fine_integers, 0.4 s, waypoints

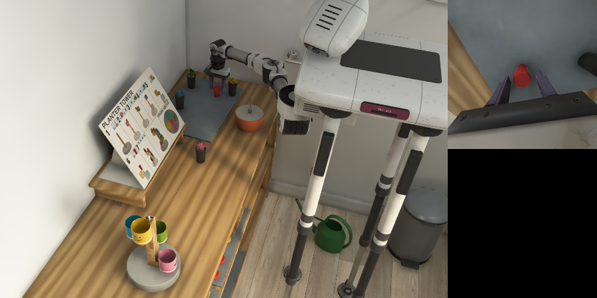R 683 -530 838, 0 0 -100, 99 -13 0, 52. Base. Camera 129 1384 2164, 19 -73 -66, -96 -29 4
68268,-52971,83795,23582,20755,-96,5189,0,0,0

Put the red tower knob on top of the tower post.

68174,-53009,83817,23567,20757,-79,1189,-1,-3,-2
